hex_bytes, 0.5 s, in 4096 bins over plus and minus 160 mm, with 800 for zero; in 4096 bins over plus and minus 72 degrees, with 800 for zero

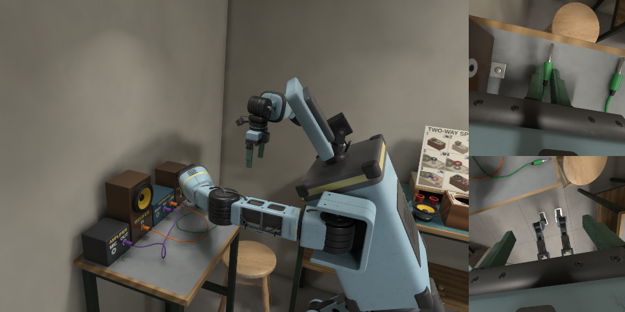R 108 471 1210, 0 100 0, 42 0 91, 110. L -108 726 1287, 17 88 45, 92 2 -38, 13. Camera 742, 2 36 93, 100 -6 0

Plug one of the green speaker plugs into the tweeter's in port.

8008008008008008000008CA81D69183B7FD795FFF
